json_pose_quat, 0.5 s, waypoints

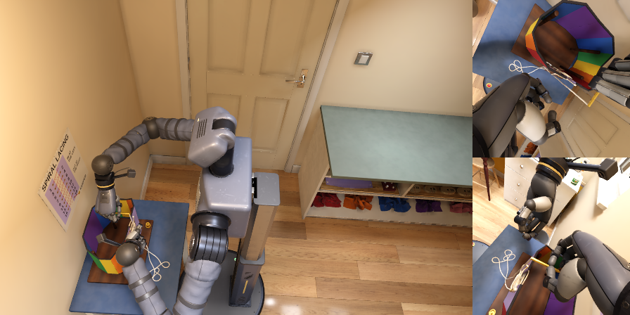R 428 26 390, -13 -8 -99, 0 100 -8, 0, tips 18 36 106, 20 50 108, 6 44 67, -10 42 60, -21 40 55. L 347 63 367, -17 -94 -30, -37 -22 90, 6, tips 17 -32 106, 18 -62 108, 6 -44 74, -10 -40 66, -21 -39 60. Base. Camera 46 649 1600, -4 -61 -79, -100 -3 7
{"right": {"position": [0.428, 0.026, 0.390], "rotation": [0.067, -0.004, -0.997, 0.040], "gripper": 0.000, "thumb": [0.018, 0.036, 0.106], "index": [0.020, 0.050, 0.108], "middle": [0.006, 0.044, 0.067], "ring": [-0.010, 0.042, 0.060], "little": [-0.021, 0.040, 0.055]}, "left": {"position": [0.347, 0.063, 0.367], "rotation": [0.591, 0.779, -0.203, 0.044], "gripper": 0.006, "thumb": [0.017, -0.032, 0.106], "index": [0.018, -0.062, 0.108], "middle": [0.006, -0.044, 0.074], "ring": [-0.010, -0.040, 0.066], "little": [-0.021, -0.039, 0.060]}, "base": [0.000, 0.000, 0.000]}

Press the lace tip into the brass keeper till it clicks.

{"right": {"thumb": [0.017, 0.038, 0.105], "index": [0.020, 0.046, 0.105], "middle": [0.007, 0.044, 0.067], "ring": [-0.010, 0.042, 0.059]}, "left": {"position": [0.371, 0.047, 0.375], "rotation": [0.752, 0.648, -0.034, 0.117], "gripper": 0.007, "index": [0.018, -0.062, 0.107], "middle": [0.006, -0.044, 0.073], "ring": [-0.010, -0.040, 0.065]}}
